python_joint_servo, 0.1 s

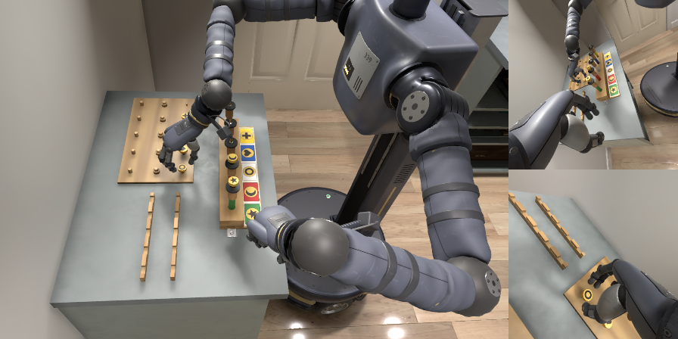R joints 81 18 -99 95 44 -68 77, 563 26 37, 0 0 -100, 98 21 0, 35, tips 15 22 124, 24 72 125, 6 72 125, -10 40 66, -21 39 60. L joints 25 71 0 102 110 -99 -54, 414 390 204, 0 0 -100, -21 98 0, 31, tips 15 -24 124, 24 -70 125, 6 -70 125, -10 -40 66, -21 -39 60. Torso joints 673. Base. Camera 571 695 829, -19 -61 -77, -98 21 8
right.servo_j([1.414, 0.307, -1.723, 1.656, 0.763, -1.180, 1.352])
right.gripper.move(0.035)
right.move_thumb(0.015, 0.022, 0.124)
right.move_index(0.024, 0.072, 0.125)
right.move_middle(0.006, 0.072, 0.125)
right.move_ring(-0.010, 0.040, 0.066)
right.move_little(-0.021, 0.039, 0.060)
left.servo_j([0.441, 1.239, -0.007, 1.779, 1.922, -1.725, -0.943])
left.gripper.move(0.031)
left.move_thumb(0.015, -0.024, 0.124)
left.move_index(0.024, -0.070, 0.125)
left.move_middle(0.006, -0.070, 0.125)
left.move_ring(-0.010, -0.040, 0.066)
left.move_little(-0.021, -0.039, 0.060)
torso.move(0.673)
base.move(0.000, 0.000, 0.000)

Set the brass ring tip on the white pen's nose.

right.servo_j([1.389, 0.303, -1.731, 1.640, 0.736, -1.171, 1.365])
right.gripper.move(0.031)
right.move_thumb(0.015, 0.027, 0.124)
right.move_index(0.024, 0.069, 0.125)
right.move_middle(0.006, 0.070, 0.125)
right.move_ring(-0.010, 0.040, 0.065)
right.move_little(-0.021, 0.039, 0.059)
left.servo_j([0.440, 1.239, -0.007, 1.778, 1.922, -1.724, -0.943])
left.gripper.move(0.030)
left.move_thumb(0.016, -0.024, 0.124)
left.move_index(0.024, -0.069, 0.125)
left.move_ring(-0.010, -0.040, 0.065)
left.move_little(-0.021, -0.039, 0.059)
